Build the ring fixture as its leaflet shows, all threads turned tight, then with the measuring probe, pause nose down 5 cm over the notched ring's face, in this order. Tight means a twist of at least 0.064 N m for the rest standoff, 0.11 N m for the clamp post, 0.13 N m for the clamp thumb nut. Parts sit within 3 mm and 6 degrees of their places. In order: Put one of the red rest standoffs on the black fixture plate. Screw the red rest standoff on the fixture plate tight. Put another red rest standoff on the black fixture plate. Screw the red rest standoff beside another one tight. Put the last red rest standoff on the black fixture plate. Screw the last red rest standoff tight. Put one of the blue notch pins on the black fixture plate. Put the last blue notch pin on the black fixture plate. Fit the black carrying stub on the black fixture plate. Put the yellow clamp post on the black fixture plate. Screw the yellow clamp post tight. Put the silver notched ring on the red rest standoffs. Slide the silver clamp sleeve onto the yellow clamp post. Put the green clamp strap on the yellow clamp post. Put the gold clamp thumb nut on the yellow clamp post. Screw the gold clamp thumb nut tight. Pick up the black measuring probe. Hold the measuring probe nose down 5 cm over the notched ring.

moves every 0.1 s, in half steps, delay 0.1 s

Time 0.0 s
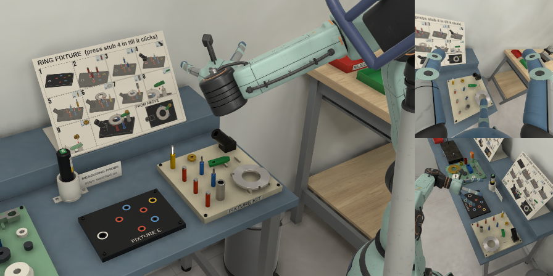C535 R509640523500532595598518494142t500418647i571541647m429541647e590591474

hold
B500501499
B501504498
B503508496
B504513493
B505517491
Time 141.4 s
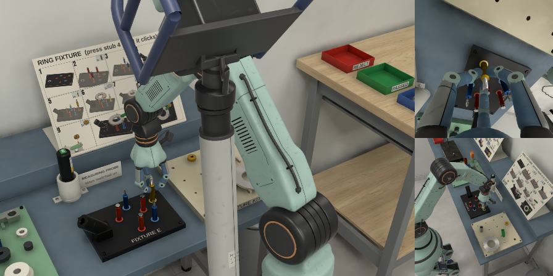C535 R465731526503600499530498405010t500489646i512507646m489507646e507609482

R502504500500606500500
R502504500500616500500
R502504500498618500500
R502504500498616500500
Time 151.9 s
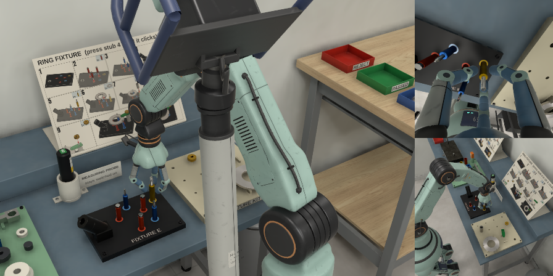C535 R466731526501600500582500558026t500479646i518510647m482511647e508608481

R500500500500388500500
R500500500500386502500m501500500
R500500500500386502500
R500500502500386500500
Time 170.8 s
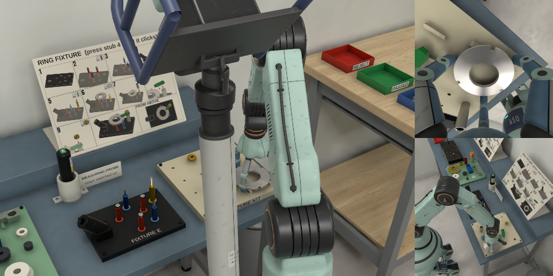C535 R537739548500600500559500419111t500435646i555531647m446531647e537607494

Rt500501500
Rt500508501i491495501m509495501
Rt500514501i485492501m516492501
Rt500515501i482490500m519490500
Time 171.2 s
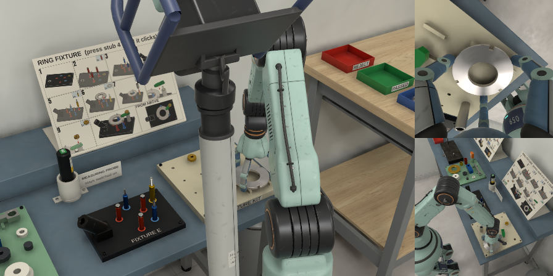C535 R537738548500600500559500419107t500437647i552530647m448530647e537607494

hold
R500492500
R500480500i482490499
R491458495500492500500
R473432488500480500500
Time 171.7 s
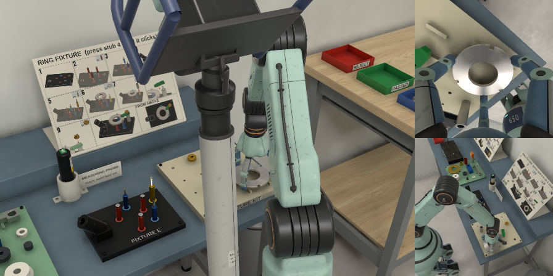C535 R536735548500600500559500420106t500437647i552530647m448530647e537605491

R449424474500470500500
R425432461500462500500
R406444452500456500500
R397458447498456500500
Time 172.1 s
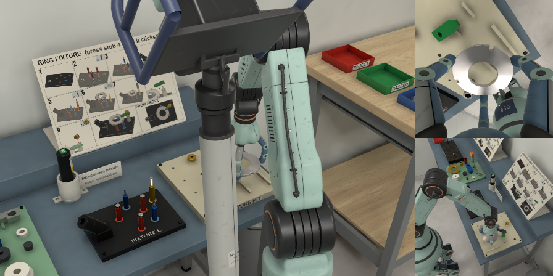C535 R523720541501600501577500437106t500437647i552530647m448530647e533597477

R395472446498458502500
R395480446498456502500
R393486446500456502500
R391490444500456502500
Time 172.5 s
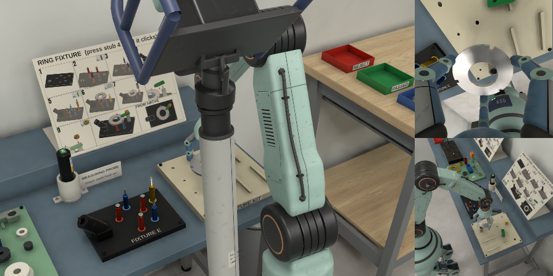C535 R500714530501600500594499466106t500437647i552530647m448530647e528595470

R391494444498456502500
R389498445498456502500
R389502445500456502500
R389506443500456502500
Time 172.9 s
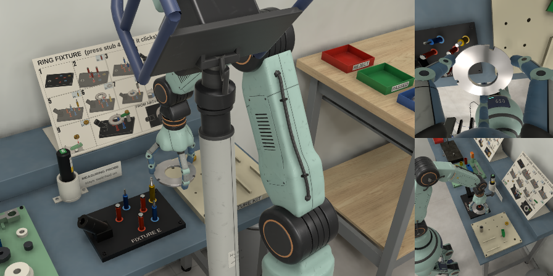C535 R477713518501600501600499499106t500437647i552530647m448530647e521596468

R401520447498462502500
R417538458498470502500
R442546471500478502500
R474542486
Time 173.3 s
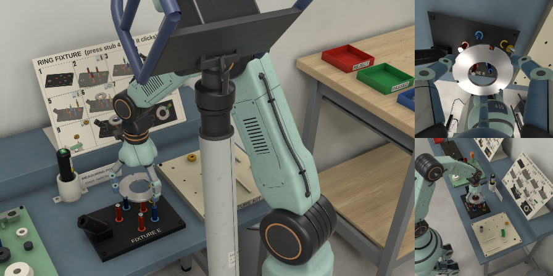C535 R457719507501600501597499525106t500437647i552530647m448530647e510601469

R494528497
hold
hold
Ri482491499
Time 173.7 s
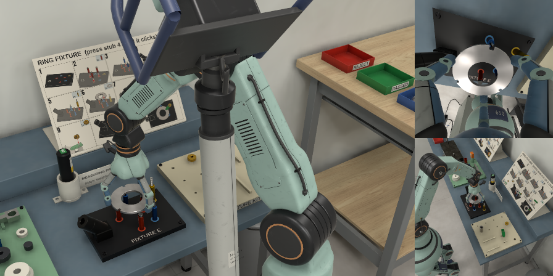C535 R455724507500600501596499527106t500437647i552530647m448530647e508602470

hold
hold
R502500502498498502500
R504502503498496502500
R504504503
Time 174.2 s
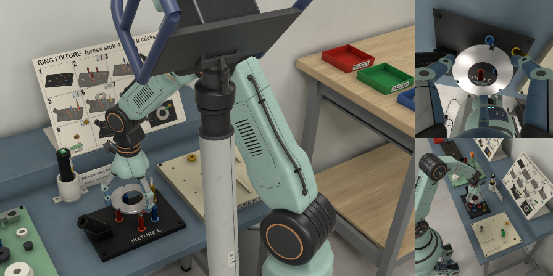C535 R455724507500600500596500528106t500437647i552530647m448530647e508602471

R502504500
R500506500
R500510500
R500514500
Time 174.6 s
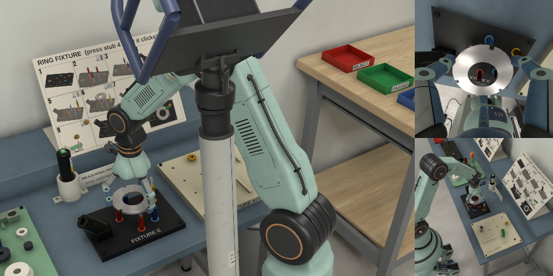C535 R456725507500600500596501529106t500437647i552530647m448530647e507603471

R500516500
R500514500
R500512500
hold
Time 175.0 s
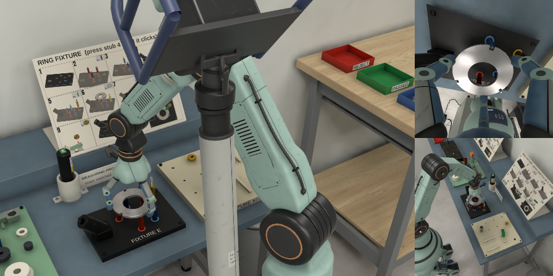C535 R456729507500600500596501529106t500437647i552530647m448530647e506604472

hold
Rt500510500i486493500m514493500
R500502500t500503500i495498500m505498500
Rt500499500i501501500m499501500
Rt500497500i503502500m497502500
Rt500495500i504502500m496502500
Rt500493500i507504500m493504500
Rt500496500m495503500
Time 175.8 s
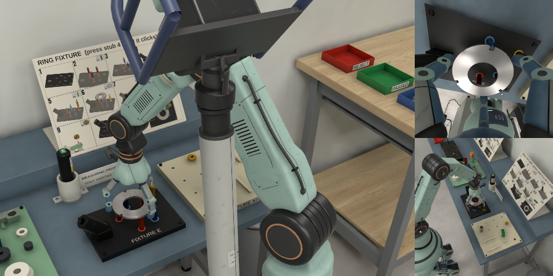C535 R456729507500600500596501529115t500432647i556532647m444532647e506604473

Rt500499500
Ri501500500
Rt500501500
R500498500
R500490500
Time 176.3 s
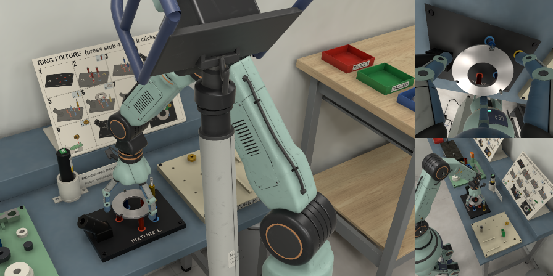C535 R456729507500600500596501529123t500430647i560535647m440534647e506604473

R500482500
R500478498
R500478498
R500486500
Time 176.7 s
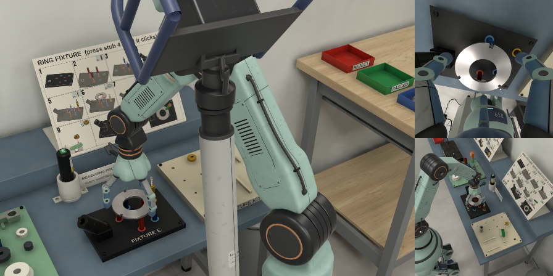C535 R456725507499600500596501529123t500430647i560535647m440534647e507603471

hold
hold
R500486500t500506500i495497500m505498500
R508472503502498502500t500512500i490494500m510495500
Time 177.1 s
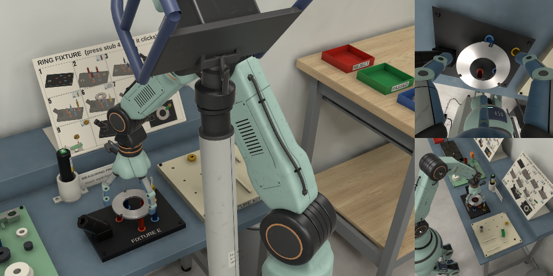C535 R456723507500600500596501529121t500432647i559534647m441534647e509602470

R540468514507492505500i490494500m510494500
R573472525513488510500t500508500i490494500m510494500
R596480534520484513500i490494500m510494500
R608488538522482513500t500504500i490494500m510494500
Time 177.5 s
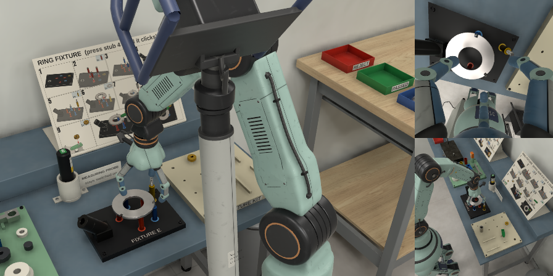C535 R469717512492599509593504537093t500443647i547527647m454527647e521595465

R610494538517482509500t500505500i489494500m510494500
R611498541510482501500t500508500i489494500m510494500
R609502542499482492500t500509500i489494500m510494500
R609506542488482484500t500510500i489494500m511494500
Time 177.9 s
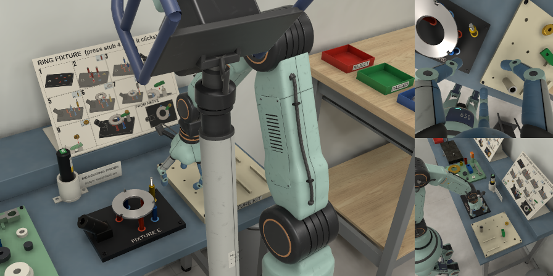C535 R493716521487598514587504550069t500451647i534520647m465520647e532591461

R601512541483480479500t500512500i490494500m510494500
R586518535481482479500t500512500i495497500m505497500
R555522524486488486500t500513500i496498500m504498500
R529524512493494491500t500502499i496498499m504498499
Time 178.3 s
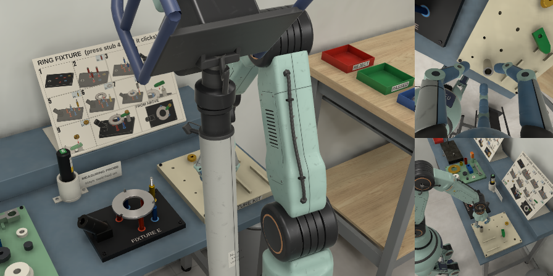C535 R512720527498600501580501560046t500466647i526515647m474515647e532594470

R510516503t500505498i491495497m510494497
Rt500503499i498499499m503498499
Rt500509498i494496497m506496497
Rt500502501i504502502m496503502
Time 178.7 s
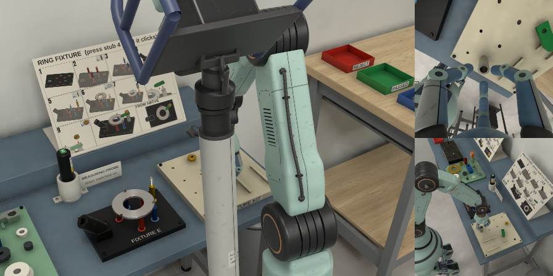C535 R513722528500600500579500561033t500472645i520512645m480511645e532595472

Rt500501500i499500500m501500500
Rt500498501i505503502m495503502
hold
hold
R500508500
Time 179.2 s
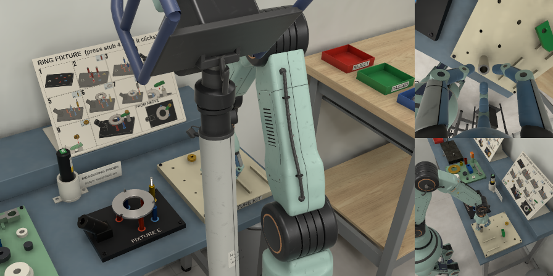C535 R513722528500600500579500561039t500472646i523514646m477513646e532595472

R500516500
R500526500
R500532500
R500526500
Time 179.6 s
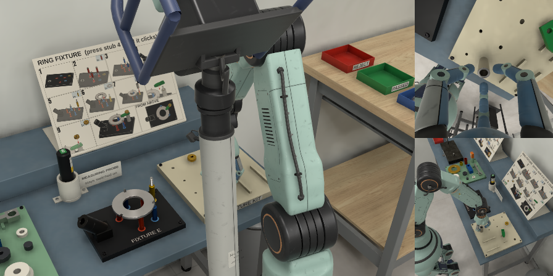C535 R513727528500600500579500561039t500472646i524514646m476514647e530597476

R500518500
R500508500
hold
hold
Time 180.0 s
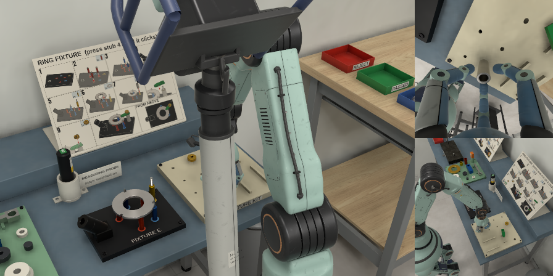C535 R513729528500600500579500561039t500472646i524514646m476514647e530598477

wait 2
Rt500504500i496498500m504498500
hold
Ri496498500m504497500
Rt500504500i496498500m504497500
Ri496498500m504497500
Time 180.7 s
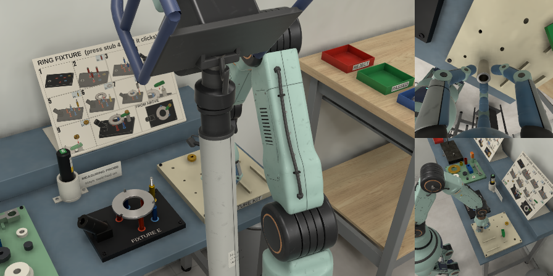C535 R513729528500600500579500561030t500476646i520512646m480511647e530598477

Rt500504501i496498500m505498500
Rt500504501i496497500m505498500
Rt500504500i496497500m501500500
Rt500503499i497498499m504498498
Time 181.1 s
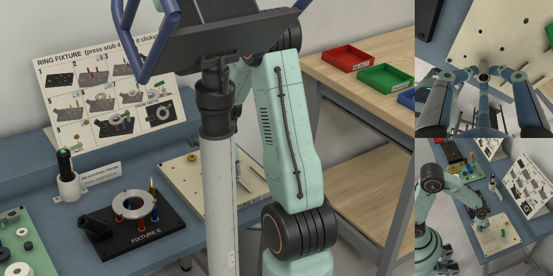C535 R513729528500600500579500561023t500480647i517510647m483510647e530598477

Rt500507496i490494495m511494494
Rt500509495i488493493m513492493
hold
R500494500500498500500
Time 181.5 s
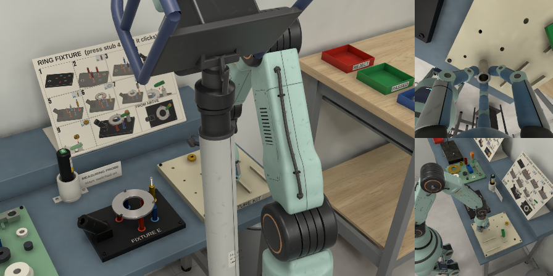C535 R513729528500600500579500561021t500481646i516509646m484509646e530598477

R500480500500494500500i489494494
R492458499500478500500
R478434499500450500500
R456424498498430500500m513493494
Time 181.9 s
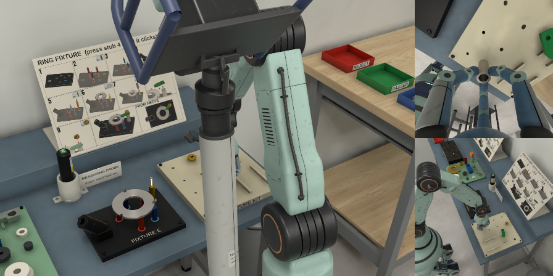C535 R512723528500600500571500571021t500481646i516509646m484509646e531596474

R430428496498422500500t500510496i487493493m514492493
R408444497500418500500t500511495i485492492m516491492
R396462495500418500500t500512495i484492491m516491491
R392476494498420502500
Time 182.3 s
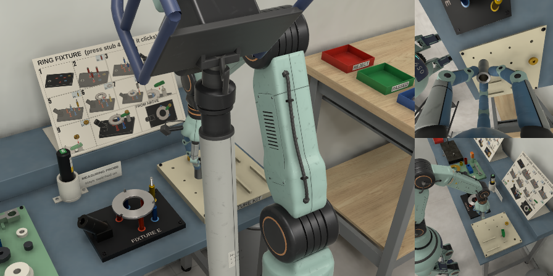C535 R492708527501600500510499599020t500481646i516509646m485509646e528594467

R387484496498420502500
R392492494500424502500
R404496496500434502500
R432506496500454502500
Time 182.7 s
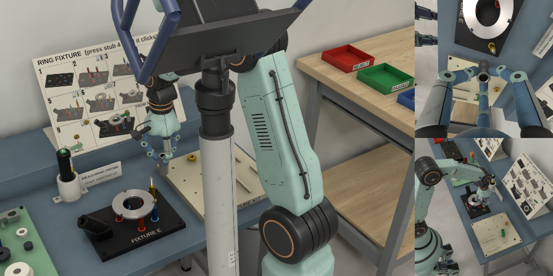C535 R469705526501600500455500589020t500481646i515509646m485509646e519598471

R470518500500480502500t500510495i487493493m514492492
R494518499t500509496i489494494m512493493
R502510500t500508497i490494495m511494495
hold
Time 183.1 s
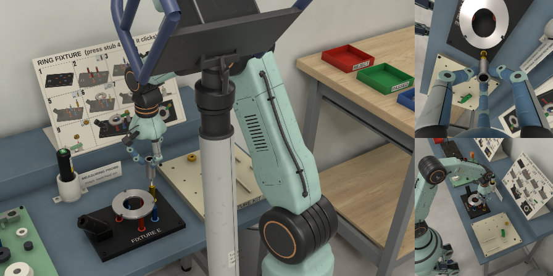C535 R465709526500600500447500585021t500481646i516509646m485509646e516600473

Ri489494495
hold
hold
R500502502
R501504504498500498500
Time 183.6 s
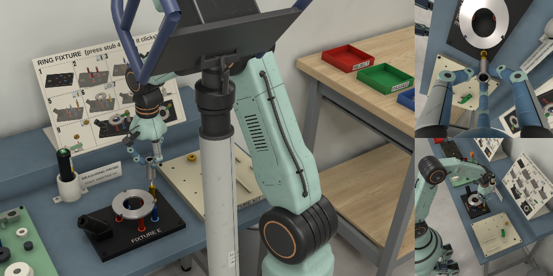C535 R465709526500600500447500585021t500481646i516509646m485509647e516600473

R502504502
R500504500
R500508500
R500514500
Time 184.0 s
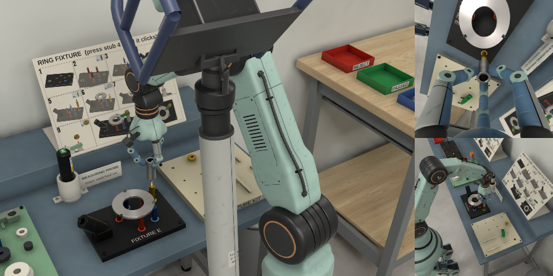C535 R466710526501600499447501585021t500481646i516509646m485509647e515600474

R500522500
R500528500
R500532500
R500534500
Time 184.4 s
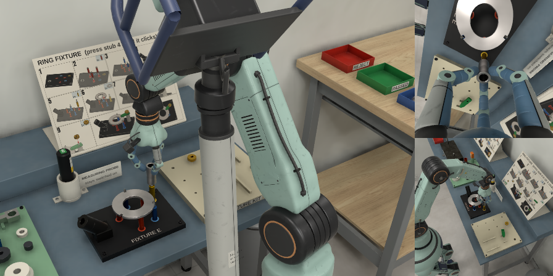C535 R466716526501600499447502585021t500481646i516509646m485509647e513602476

R500534500
R500534500
R500532500
R500532500
